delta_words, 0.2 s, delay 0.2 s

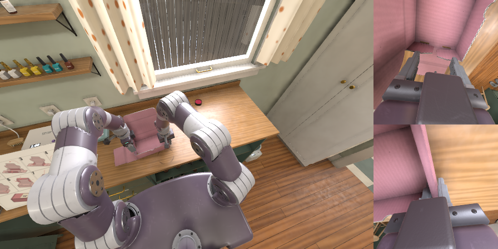R -123 789 413, 4 100 1, 92 -4 38, 14. L -334 724 367, 0 100 1, 41 1 -91, 71. Base. Camera 813, 0 81 58, 100 0 0

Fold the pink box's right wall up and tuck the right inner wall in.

R down 1 tipright 1 close 9 L left 18 up 17 near 9 ccw 12 B500500500
